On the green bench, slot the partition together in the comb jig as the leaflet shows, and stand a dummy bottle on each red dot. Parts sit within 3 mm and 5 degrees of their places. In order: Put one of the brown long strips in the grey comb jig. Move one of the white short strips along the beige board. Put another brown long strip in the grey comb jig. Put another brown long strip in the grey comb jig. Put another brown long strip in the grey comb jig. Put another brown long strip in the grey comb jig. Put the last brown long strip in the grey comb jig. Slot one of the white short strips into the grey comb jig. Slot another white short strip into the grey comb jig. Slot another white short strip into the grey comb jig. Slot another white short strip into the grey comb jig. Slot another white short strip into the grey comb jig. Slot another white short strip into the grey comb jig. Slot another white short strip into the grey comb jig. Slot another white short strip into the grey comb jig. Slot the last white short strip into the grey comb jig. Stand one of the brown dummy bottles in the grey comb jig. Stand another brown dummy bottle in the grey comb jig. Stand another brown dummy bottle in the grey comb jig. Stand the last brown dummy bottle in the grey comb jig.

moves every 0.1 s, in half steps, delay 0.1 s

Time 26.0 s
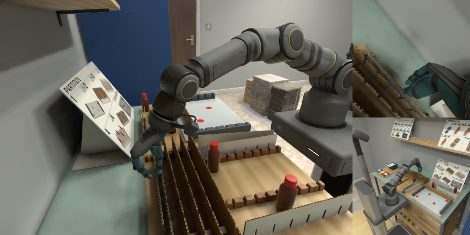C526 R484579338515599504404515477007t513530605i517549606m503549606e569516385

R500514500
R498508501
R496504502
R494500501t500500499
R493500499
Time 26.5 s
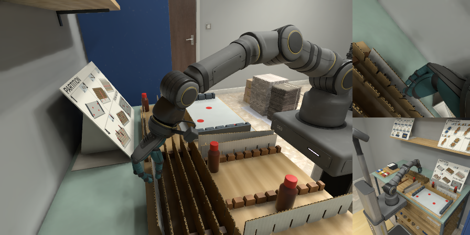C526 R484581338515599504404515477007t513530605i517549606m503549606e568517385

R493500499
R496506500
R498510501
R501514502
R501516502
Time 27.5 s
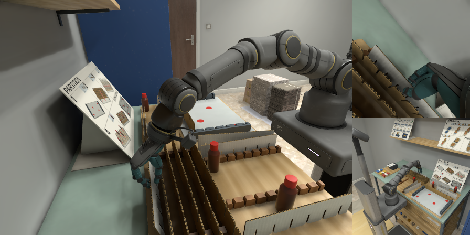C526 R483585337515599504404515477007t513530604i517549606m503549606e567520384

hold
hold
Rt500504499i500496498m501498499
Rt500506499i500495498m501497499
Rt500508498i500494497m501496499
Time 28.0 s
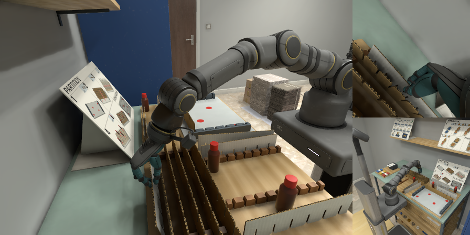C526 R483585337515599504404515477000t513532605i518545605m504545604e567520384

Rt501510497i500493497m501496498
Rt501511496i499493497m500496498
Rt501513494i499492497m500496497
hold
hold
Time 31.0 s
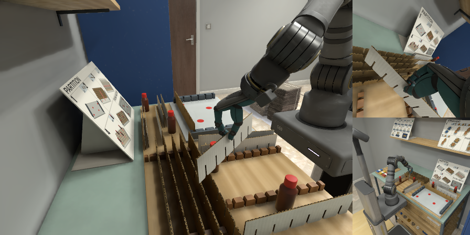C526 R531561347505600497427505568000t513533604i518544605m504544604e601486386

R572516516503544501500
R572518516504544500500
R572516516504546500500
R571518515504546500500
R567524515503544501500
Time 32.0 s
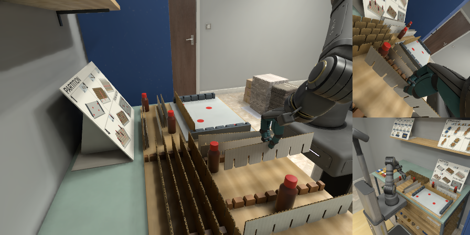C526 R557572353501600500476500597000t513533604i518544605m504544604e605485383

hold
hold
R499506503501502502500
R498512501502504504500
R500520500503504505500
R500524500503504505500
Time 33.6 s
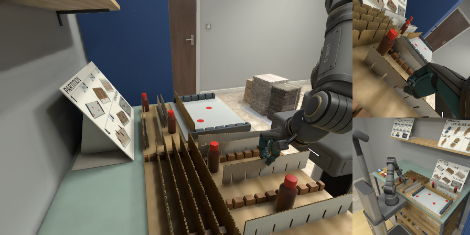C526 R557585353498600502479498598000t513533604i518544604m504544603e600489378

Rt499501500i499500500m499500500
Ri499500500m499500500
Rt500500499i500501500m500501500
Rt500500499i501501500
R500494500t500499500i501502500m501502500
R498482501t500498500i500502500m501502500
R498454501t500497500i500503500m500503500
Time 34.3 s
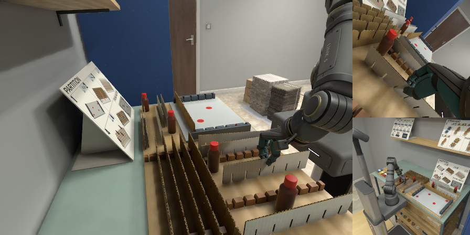C526 R558584353498600502479498598003t513531604i518546605m504546604e600489378

R494430501500498500500i500503500
R479426499500490500500t500498500i500503500m499503501
R463440498500478500500i500503500m499503501
R450466497500468500500
R442484494500460500500t500499501
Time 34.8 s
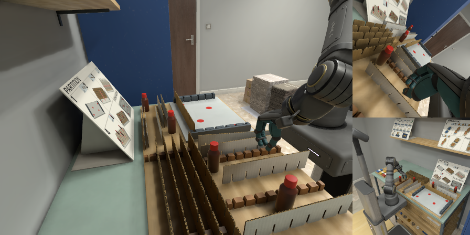C526 R553571352498600502470498596010t513528604i518550605m504550604e604486383

R437498494500458500500i499501501
R436502495500456500500
R435502493500456500500
R435502493499456498500
R435504493499458498500
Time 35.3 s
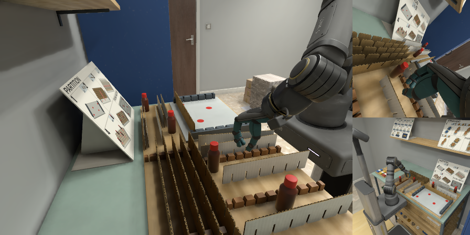C526 R539570351498600501441498581012t513527605i517552606m503551605e602486384

R434504496500458500500
R433504494498456501500
R435502493498456501500
R435504493498456501500
R435502493498458501500
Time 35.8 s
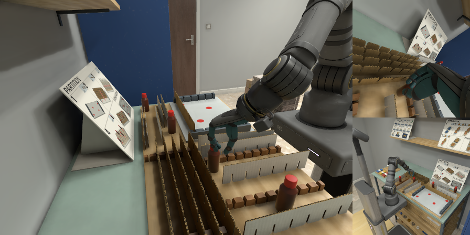C526 R525572349499600501417499556012t513527605i517552606m503551605e598487384

R435502493500458500500
R435504493500458500500
R434504496500456500500
R433504494497456499500
R435502493497456499500
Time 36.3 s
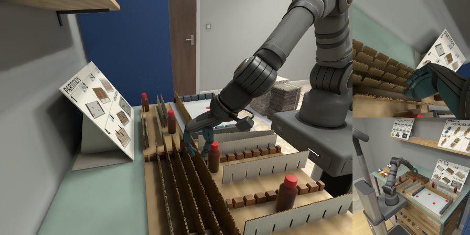C526 R510572348500600501403499526012t513527605i517552606m503551605e593490386

R435504493499458498500
R435504493500458500500
R435504493498458501500
R437504494498458501500
R443506496498460501500
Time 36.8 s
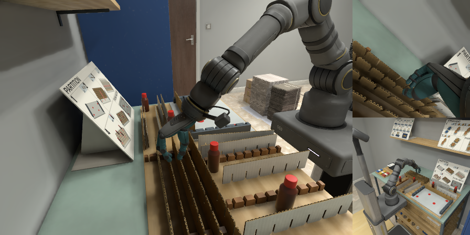C526 R495573346500600501400500493012t513527605i517552606m503551605e583496390

R457514498498470501500
R473520500498482501500
R487516500
R496508500500498500500
hold
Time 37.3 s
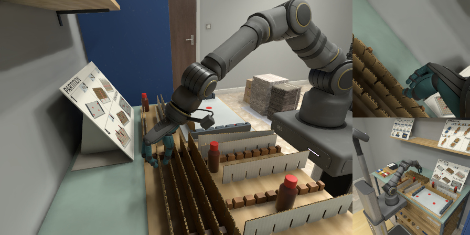C526 R488577345500600500403500475012t513527605i517552606m503551605e575503394

hold
hold
R499508503
R499518503
R501526502
R501528502
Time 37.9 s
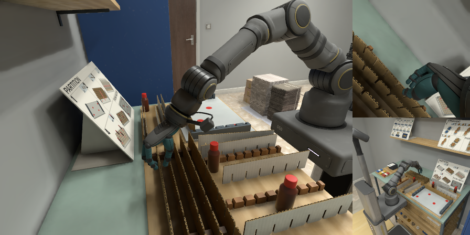C526 R488579345500600500403500475012t513527605i517552606m503551605e574503393

R500528500
R500524500
R501516502
hold
hold
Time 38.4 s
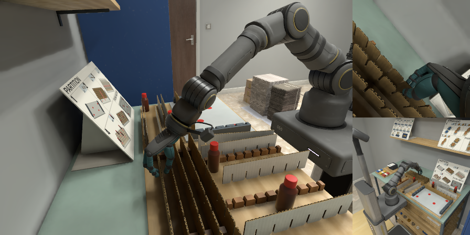C526 R488584345500600500403500475012t513527605i517552606m503551605e573505392

hold
R498498501t501507499i500495500m500493499
Ri500492498
hold
Rt500503500i500496499
Rt500505499i500496499m500497499
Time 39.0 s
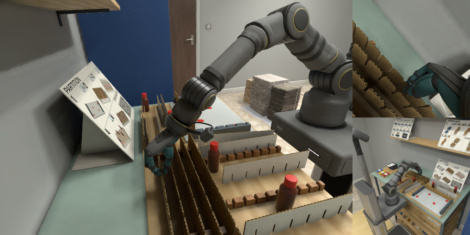C526 R488584345500600500403500475001t513532604i517546604m503545604e573505392

Rt500507498i500495499m501496499
Rt500509498i500493498m501495499
Rt500510497i500492498
Rt500512496i499492497
Rt500514494i499492496m500496497
hold
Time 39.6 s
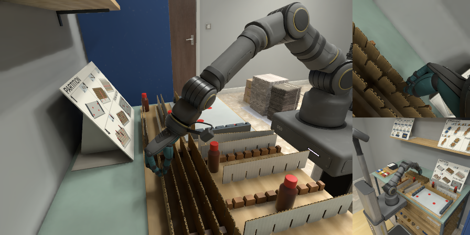C526 R488584345500600500403500475000t513533605i518544605m504543605e573505392

hold
hold
R501490502497502499500
R501482502496504500500
R501474502496506500500
R499472503
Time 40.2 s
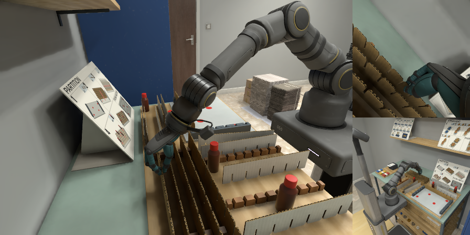C526 R488582345500600499403500477000t513533604i518544605m504544604e574504393

R499458503
R499444503e508486516
R500422500
R500406504
R504396518
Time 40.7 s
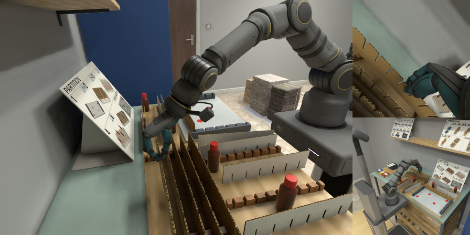C526 R488570345500600498402500478000t513533604i518544605m504544604e576501395

R509402538
R516430570
R523460600
R527488622
R530502628
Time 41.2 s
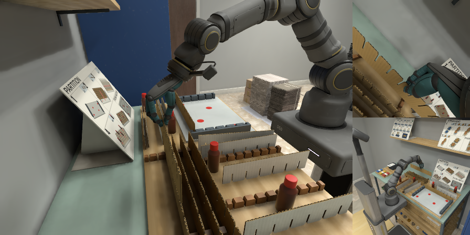C526 R491554359500600498402499478000t513533604i518544605m504544604e583493402

R530510628
R530512628
R530514628
R528514628e538490551
R528514628e536494552
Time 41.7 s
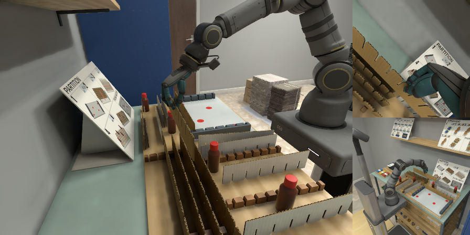C526 R498556388500600498402499478000t513533604i518544605m504544604e595486414

R528512628
R530512628
R530512628
R530514628
R529514626
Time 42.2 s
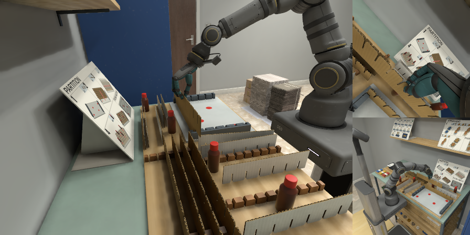C526 R505559416500600498402499478000t513533604i518544605m504544604e603486425

R529514626
R527514627
R527520622
R525528612
R519536577e509528547
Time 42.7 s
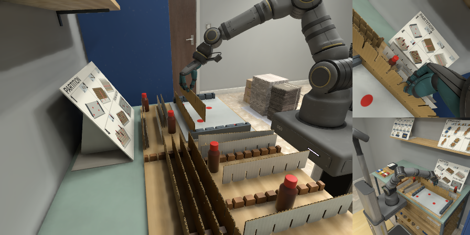C526 R512563444500600498402500478000t513533604i518544605m504544604e608489437

R510540544
R502530514
hold
hold
hold
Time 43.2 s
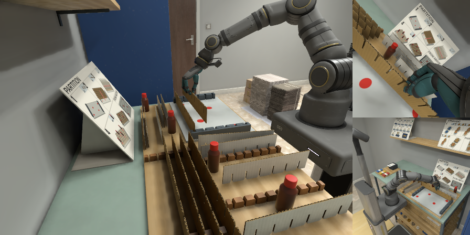C526 R514569453500600498402500478000t513533604i518544605m504544604e609494444

hold
hold
R499500498
hold
R499500498
R499500498
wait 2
R499504498502500499500
R497510499505502497500
R497514499508502498500
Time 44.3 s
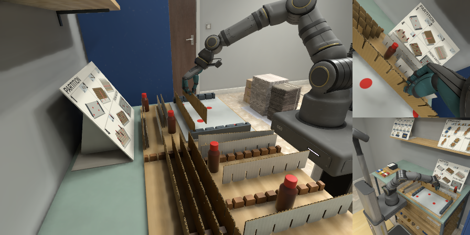C526 R514570452501600499402500478000t513533604i518544605m504544604e609494444

R496516502508502498500
R498516501
R498514501504500500500
R499514498
R500512496
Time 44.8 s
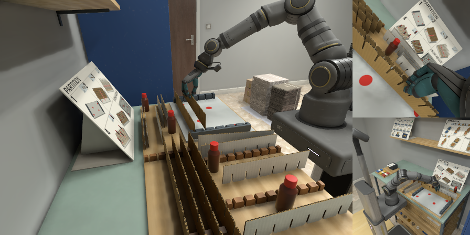C526 R513573453501600503402502479000t513533604i518544605m504544604e607493443

R501510493
R501506493
R500506496
R499508498497500499500
R498512501
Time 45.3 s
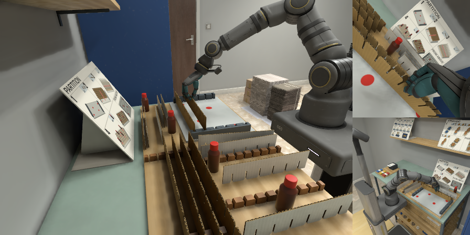C526 R514575452501600504402502479000t513533604i518544605m504544604e607494442

R498514501497500499500
R498520501497500499500
R498526501
R500526500497500499500
R499522498
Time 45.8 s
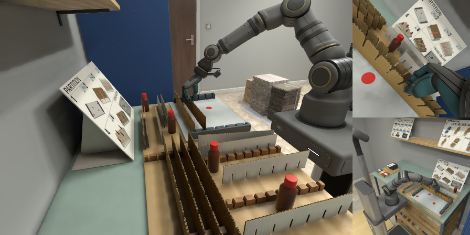C526 R513580452502600502402502479000t513533604i518544604m504544604e605496445

hold
R500506500
hold
hold
hold
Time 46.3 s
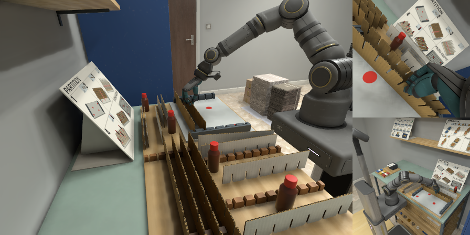C526 R514582452502600501402502479000t513533604i518544605m504544604e605497446

Rt499501500i499500500m499500500
Rt499500500i500499500m500499500
Rt500499500i500501500m500501500
Rt500499500i501501500m500502500
R498494501t500498500i500502500m500503500
R499482498t500498500i500503500m500503500
R497454490t500497500i500504500
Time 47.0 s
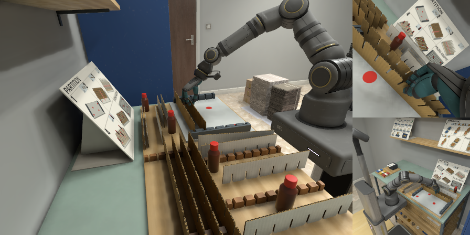C526 R513581452502600501402502479004t513530605i519546605m504547604e605497446

R495430476i500504500m500503500
R488428443498500501500m500503501
R485444412
R480472388498498501500i499501501
R477492378500498500500m500501500
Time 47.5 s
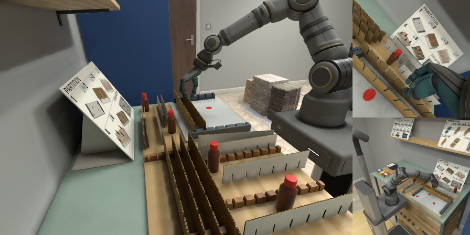C526 R512568441502600500402502479010t513528605i518550605m504551605e607491438

R478504375t500499500
R477508373500498500500
R480508374
R478508375
R478508375
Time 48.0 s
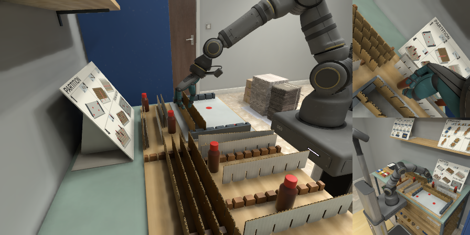C526 R506569413502600501402502478012t512527605i518551606m504551605e601487426

R478508375499498503500
R478508375
R478506375
R477508373
R477508373500498500500
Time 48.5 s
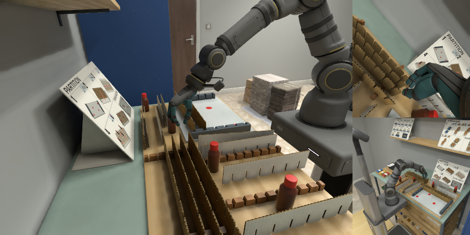C526 R501571385501600500403501477012t512527605i517551606m504551605e593487412

R480508374
R480508374e464526444
R479508377499498503500
R481508385
R485516414
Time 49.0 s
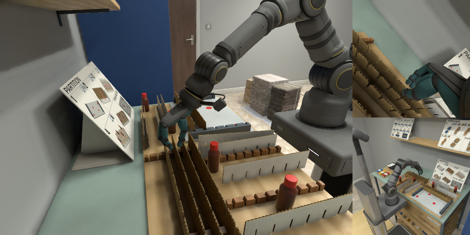C526 R496573356501600500403501476012t512527605i517551606m504551605e585492399

R492524446
R494520478
hold
hold
hold
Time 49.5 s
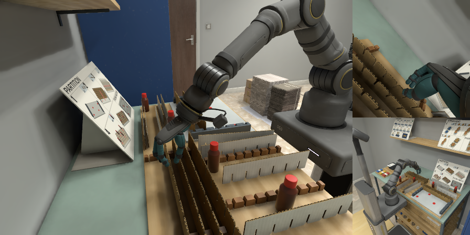C526 R495577347500600500403500476012t512527605i517551606m504551605e581497392

hold
hold
hold
R500498504
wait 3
R500508500
R500518500
